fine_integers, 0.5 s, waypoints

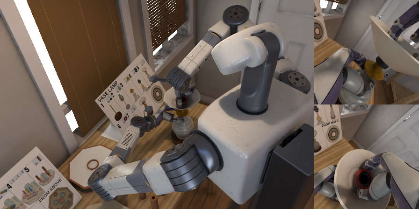R 449 -97 257, 1 0 -100, 59 -81 0, 48, tips 14 15 124, 24 78 125, 7 78 125, -10 42 56, -22 41 51. L 453 -94 158, -60 -74 -31, -77 63 0, 36, tips 14 -20 124, 24 -69 126, 6 -73 126, -10 -43 56, -22 -42 51. Base. Camera -247 485 1066, 62 -40 -67, -61 -79 -9
44927,-9706,25719,-29883,-9660,-125,4829,1412,1481,12442,2410,7831,12526,663,7790,12536,-1043,4223,5597,-2187,4143,5068,45255,-9355,15780,8254,-17477,6023,3567,1441,-2035,12422,2364,-6936,12556,599,-7267,12567,-973,-4326,5589,-2209,-4186,5051,0,0,0

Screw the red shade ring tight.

45028,-9689,25604,-29085,-11819,-23,5297,1393,1149,12449,2435,8188,12555,691,8105,12543,-1041,4139,5596,-2146,4142,5061,45261,-9361,15750,8274,-17449,5985,2074,1892,-4610,11727,2244,-5723,12241,526,-6038,12229,-982,-4345,5586,-2146,-4105,5098,-1,-4,0
